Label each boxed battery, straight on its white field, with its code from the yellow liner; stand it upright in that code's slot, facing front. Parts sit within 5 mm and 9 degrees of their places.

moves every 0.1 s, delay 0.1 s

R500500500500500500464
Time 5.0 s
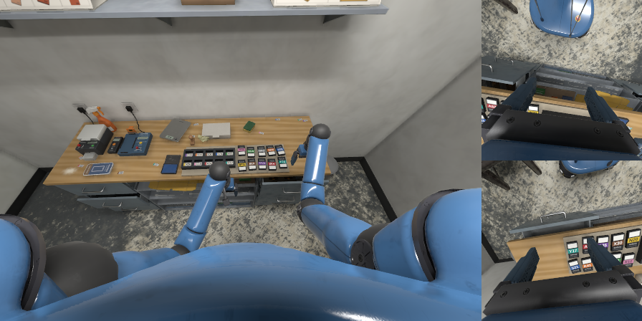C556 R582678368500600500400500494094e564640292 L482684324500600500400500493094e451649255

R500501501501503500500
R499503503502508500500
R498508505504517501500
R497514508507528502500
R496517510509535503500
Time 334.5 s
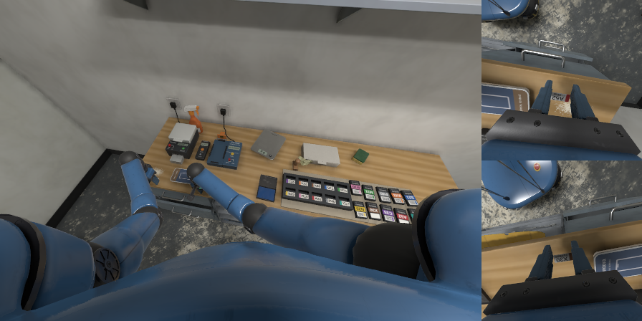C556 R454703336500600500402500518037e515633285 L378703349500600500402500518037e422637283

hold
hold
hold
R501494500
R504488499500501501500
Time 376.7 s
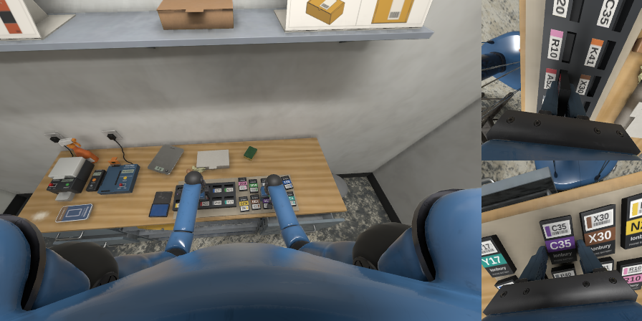C556 R540728335500600500400500496058e554649259 L449715332500600500492500600018e448649252

R500503499500500500496 L500504500500500500511
hold
L500500499
hold
R500500500500500500496
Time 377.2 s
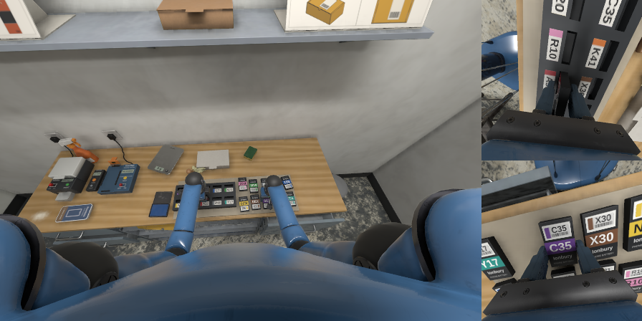C556 R540729335500600500400500496054e554649259 L449718332500600500492500600029e448649252

L500500500
R500500500500500500496
hold
R500499500 L500499500
R500495500 L500493500
R500490500 L500485500
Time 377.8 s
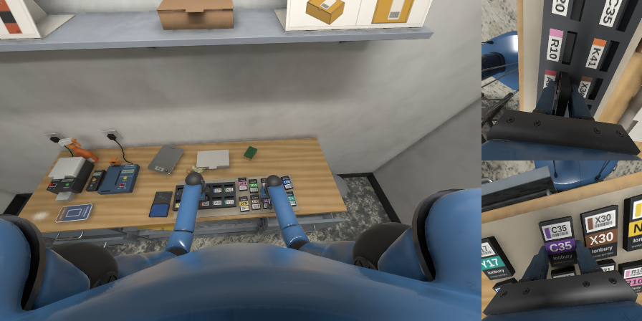C556 R540729335500600500400500496051e554649259 L449717332500600500492500600029e448649252

R500481500 L500473500
R498472499500503501500 L501463499500499499500
R491469498499511505500 L506458499500494497500
R484470498498519510500 L513460499499487493500
R480475497497524513500 L521471498498479489500
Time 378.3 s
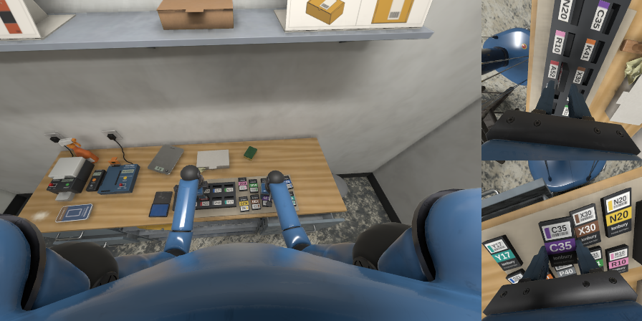C556 R537716334495600500400495508051e554649256 L451699331503600501485500599029e448649251

R478481496495527514500 L526481498497473486500
R476484496493528514500 L529486497496471485500
R476484496492527514500 L529487497494471484500
R476484496491527514500 L529488497492471484500
R477484496489527514500 L528487497491471484500
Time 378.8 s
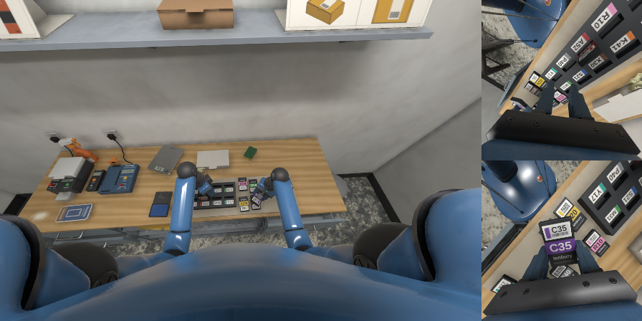C556 R526707332471596498418476552051e555649254 L464690330526596501444514582029e448649251

R477483497487526514500 L528487497489472484500
R477483496486525514500 L529487497487473484500
R477483496485525514500 L529486497486474484500
R477484496483524514500 L528486497485475484500
R478484496483522513500 L527486497484477484500
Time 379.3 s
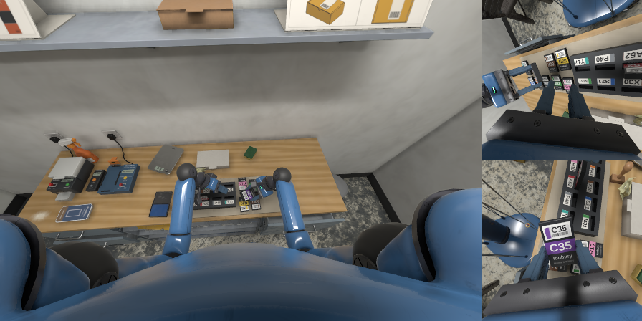C556 R513697330446584496461478590051e555649253 L480683329553585503421548537029e448649249

R481485497484519511500 L524487497484479486500
R486489498488513509500 L518491498488485489500
R491493499492508506500 L511494499493491493500
R496496499 L505497500496496497500
R499499500499501501500
